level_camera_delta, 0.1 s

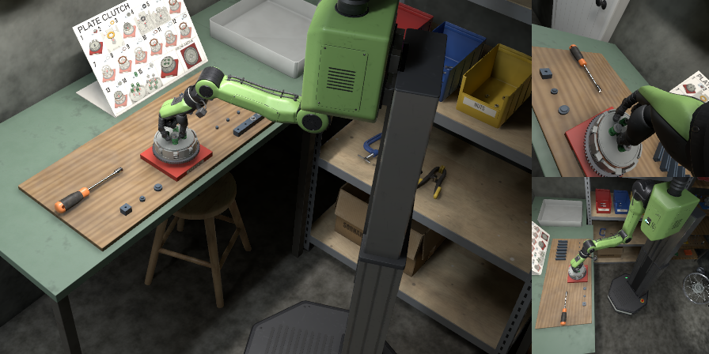R -207 1347 1582, 1 100 4, -98 0 22, 8, tips 3 31 125, 26 64 126, 6 45 76, -10 41 68. Base. Camera 2317, 3 69 73, 100 -4 0

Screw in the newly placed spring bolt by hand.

R500500500500500500493t498505500i503495500m500500500r500500499
